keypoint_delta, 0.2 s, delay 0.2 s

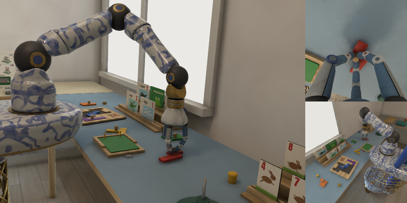R 90 359 921, 1 100 -1, 57 -1 -82, 8, tips 0 -13 146, 10 5 146, -11 6 146. Base. Camera 1127, 1 21 98, 100 -6 0

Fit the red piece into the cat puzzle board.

R480459527501499492497499511t500512494i485492491m514491491 B500500500
